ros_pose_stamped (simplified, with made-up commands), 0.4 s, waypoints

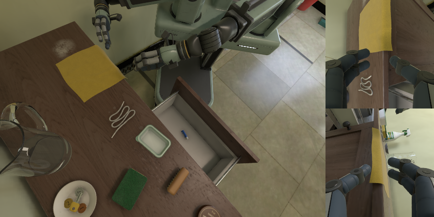R 246 -499 227, 96 26 -6, 9 -11 99, 29, tips 0 -24 145, 12 22 146, -12 22 146. L 385 -333 284, 14 -83 -55, -39 46 -80, 34, tips 0 26 145, 12 -25 147, -12 -25 147. Camera 726 -295 759, -37 10 -92, -7 99 14
right_pose: {position: {x: 0.2464, y: -0.4992, z: 0.2266}, orientation: {x: 0.480, y: 0.548, z: 0.571, w: 0.379}}
right_gripper: {position: 0.0287}
right_thumb: {thumb_x: 0.0000, thumb_y: -0.0241, thumb_z: 0.1445}
right_index: {index_x: 0.0115, index_y: 0.0217, index_z: 0.1460}
right_middle: {middle_x: -0.0115, middle_y: 0.0217, middle_z: 0.1460}
left_pose: {position: {x: 0.3848, y: -0.3325, z: 0.2837}, orientation: {x: 0.209, y: -0.854, z: 0.476, w: 0.034}}
left_gripper: {position: 0.0339}
left_thumb: {thumb_x: 0.0000, thumb_y: 0.0260, thumb_z: 0.1454}
left_index: {index_x: 0.0115, index_y: -0.0250, index_z: 0.1466}
left_middle: {middle_x: -0.0115, middle_y: -0.0249, middle_z: 0.1467}

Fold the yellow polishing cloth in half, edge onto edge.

right_pose: {position: {x: 0.2650, y: -0.5166, z: 0.2152}, orientation: {x: 0.463, y: 0.554, z: 0.566, w: 0.398}}
right_gripper: {position: 0.0341}
right_thumb: {thumb_x: 0.0000, thumb_y: -0.0265, thumb_z: 0.1456}
right_index: {index_x: 0.0115, index_y: 0.0247, index_z: 0.1468}
right_middle: {middle_x: -0.0115, middle_y: 0.0251, middle_z: 0.1468}
left_pose: {position: {x: 0.3643, y: -0.3756, z: 0.2354}, orientation: {x: 0.149, y: -0.775, z: 0.613, w: -0.026}}
left_gripper: {position: 0.0338}
left_thumb: {thumb_x: 0.0000, thumb_y: 0.0257, thumb_z: 0.1455}
left_index: {index_x: 0.0115, index_y: -0.0247, index_z: 0.1470}
left_middle: {middle_x: -0.0115, middle_y: -0.0246, middle_z: 0.1468}
